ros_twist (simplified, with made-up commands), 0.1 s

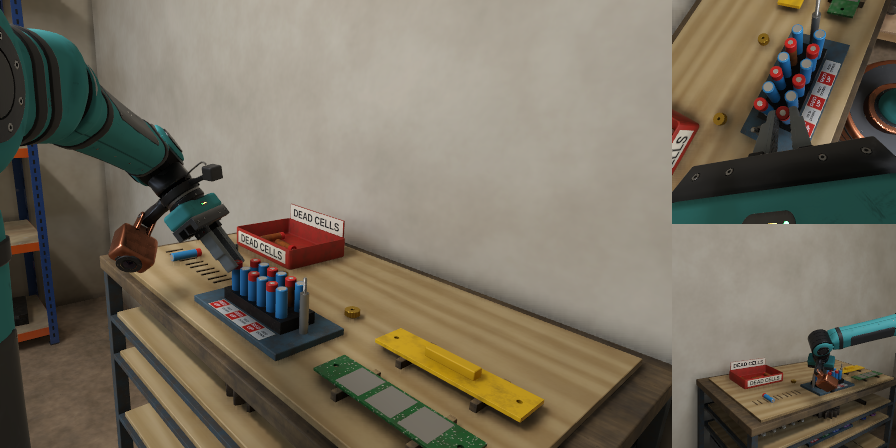R 568 0 93, -4 -65 -76, -100 6 1, 17. Base. Camera -169 -297 377, 95 16 -26, 18 -98 5

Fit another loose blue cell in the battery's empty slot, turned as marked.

twist: {linear: {x: 0.003, y: -0.005, z: -0.004}, angular: {x: 0.00, y: 0.00, z: 0.00}}
gripper: {position: 0.007}
cmd_vel: {linear: {x: 0.000, y: 0.000}, angular: {z: 0.00}}
